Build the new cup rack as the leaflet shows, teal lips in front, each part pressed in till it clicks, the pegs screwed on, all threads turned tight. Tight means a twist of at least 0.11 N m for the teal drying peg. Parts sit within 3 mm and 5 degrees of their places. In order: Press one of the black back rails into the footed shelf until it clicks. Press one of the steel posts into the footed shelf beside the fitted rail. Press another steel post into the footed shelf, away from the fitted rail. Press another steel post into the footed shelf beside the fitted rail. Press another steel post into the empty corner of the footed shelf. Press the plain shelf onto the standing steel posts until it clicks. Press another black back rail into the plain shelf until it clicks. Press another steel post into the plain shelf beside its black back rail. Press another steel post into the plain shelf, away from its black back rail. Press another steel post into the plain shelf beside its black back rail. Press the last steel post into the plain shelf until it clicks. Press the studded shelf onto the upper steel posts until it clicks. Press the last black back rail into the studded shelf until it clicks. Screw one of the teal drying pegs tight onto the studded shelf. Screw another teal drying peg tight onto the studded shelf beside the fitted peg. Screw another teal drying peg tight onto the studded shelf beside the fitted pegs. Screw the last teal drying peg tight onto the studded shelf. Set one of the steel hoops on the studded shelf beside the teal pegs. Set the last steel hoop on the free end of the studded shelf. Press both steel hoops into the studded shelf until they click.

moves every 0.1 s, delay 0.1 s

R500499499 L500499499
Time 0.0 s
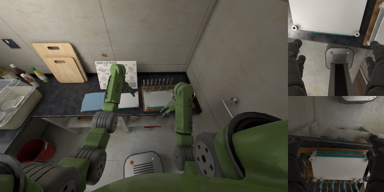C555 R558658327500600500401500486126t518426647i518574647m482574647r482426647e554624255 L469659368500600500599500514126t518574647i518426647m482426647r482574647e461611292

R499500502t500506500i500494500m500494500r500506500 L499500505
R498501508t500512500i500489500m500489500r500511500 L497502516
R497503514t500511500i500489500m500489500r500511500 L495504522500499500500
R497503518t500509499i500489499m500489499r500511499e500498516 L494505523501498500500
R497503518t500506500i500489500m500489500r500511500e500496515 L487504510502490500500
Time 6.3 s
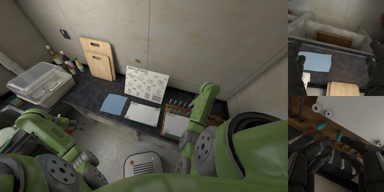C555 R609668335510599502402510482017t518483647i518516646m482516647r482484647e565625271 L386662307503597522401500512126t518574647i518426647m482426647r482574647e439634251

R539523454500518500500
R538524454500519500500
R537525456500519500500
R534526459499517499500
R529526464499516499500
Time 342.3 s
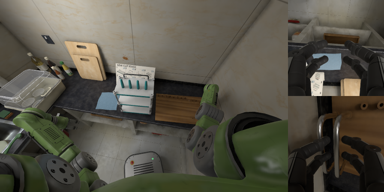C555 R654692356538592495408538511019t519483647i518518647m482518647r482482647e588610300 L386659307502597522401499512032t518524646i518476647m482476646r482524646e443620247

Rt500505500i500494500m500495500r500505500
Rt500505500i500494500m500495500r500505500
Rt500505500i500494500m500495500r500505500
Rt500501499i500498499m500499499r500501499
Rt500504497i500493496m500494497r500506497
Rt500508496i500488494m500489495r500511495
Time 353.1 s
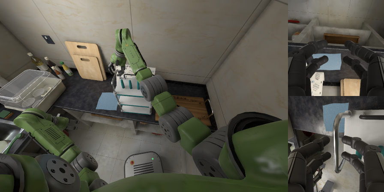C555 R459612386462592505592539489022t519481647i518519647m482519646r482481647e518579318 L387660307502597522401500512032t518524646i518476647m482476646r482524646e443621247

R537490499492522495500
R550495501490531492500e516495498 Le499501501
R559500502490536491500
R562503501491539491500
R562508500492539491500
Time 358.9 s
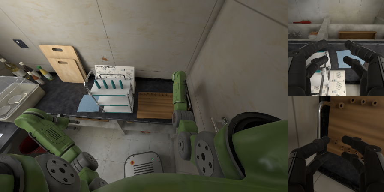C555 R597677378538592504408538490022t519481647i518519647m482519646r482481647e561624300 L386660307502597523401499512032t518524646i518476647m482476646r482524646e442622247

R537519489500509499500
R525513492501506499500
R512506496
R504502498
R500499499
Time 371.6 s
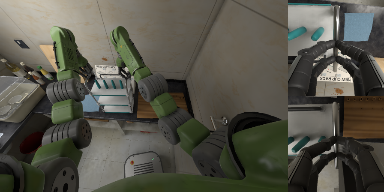C555 R478615380499600502600501497000t519495647i518508647m482508646r482493646e516574316 L408615382499600502400499503000t518504646i518492647m482492646r482506647e432575311

R505483501498505500500t500476500i500521500m500521501r500478500 L501489488499500499500t500525501i500479500m500479500r500522500
R510481503499511502500t500473500i500525500m500525501r500474501 L502495472502501500500t500526500i500475500m500475500r500527500
R519486503500519505500 L502511455503501500500r500521500e505524463
R527492505499525506500m500510500e509504504 L502520446503502500500i500490500m500490500e507531454
R533498508498529507500t500498500e511501507 L501528442503502499500e508535450
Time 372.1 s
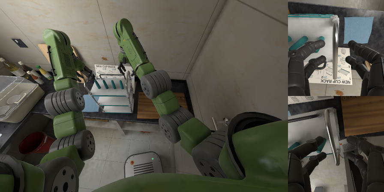C555 R484609380495600500597504478046t519468647i518530647m482531646r482469647e520570313 L409616368500600504400500504046t518532646i518469646m482470646r482531647e434577299

R535503511497531507500 L499533443503502499500
R537507510496533508500i500501500 L496537444503502499500
R537510506495533508500 L494538445503502499500
R537512499494533507500 L492539444503502499500
R536512491493533506500e526517489 L489539443503502499500
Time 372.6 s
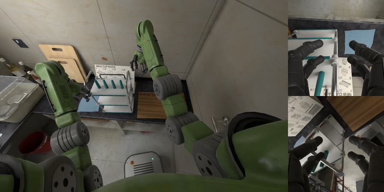C555 R501612385482598499568512428050t519467647i518533647m482533647r482467647e532576316 L406633340501599511400501508049t518533646i518467647m482467647r482533647e438597272

R534513484492532506500 L484539444503501500500
R531513479492532506500 L478538447503501500500
R528512478492530505500e520514478 L473537453503502500500
R524511480492526505500e517506477 L470535460503502500500
R518508484493520504500 L472529467502501500500
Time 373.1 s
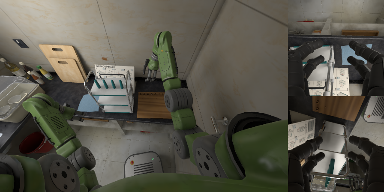C555 R516618377471596500517505402050t519467647i518533647m482533647r482467647e544587308 L394653315503598518401501511049t518533646i518467647m482467647r482533647e443613251

R514506488494515502500 L479521475501500500500
R509501493496509501500 L488512484
R505500496 L496506492
R502500498
R501500499500500500500
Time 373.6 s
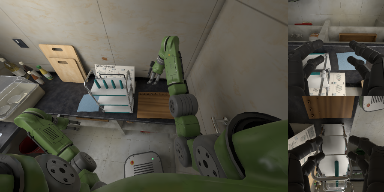C555 R521619373467595500498499400050t519467647i518533647m482533647r482467647e549589301 L386661306503598520401501512049t518533646i518467647m482467647r482533647e444616247

hold
hold
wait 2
R500499499 L500500500
hold
R500500499 L500499500
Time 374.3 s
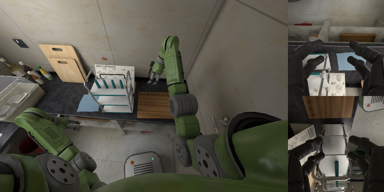C555 R521619373467595500498499400050t519467647i518533647m482533647r482467647e549589301 L386661306503598520401501511049t518533646i518467647m482467647r482533647e444616247

hold
hold
hold
hold
hold
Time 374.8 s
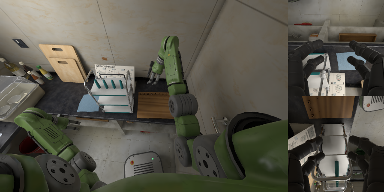C555 R521620373467595500498499400050t519467647i518533647m482533647r482467647e549589301 L386661306503598520401501511049t518533646i518467647m482467647r482533647e443616247

hold
hold
hold
hold
hold
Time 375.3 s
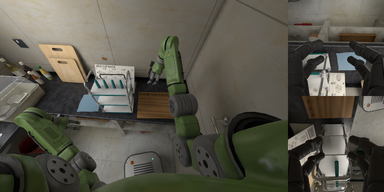C555 R521620373467595500498499400050t519467647i518533647m482533647r482467647e549589302 L386661306503598520401501511049t518533646i518467647m482467647r482533647e443616247

done
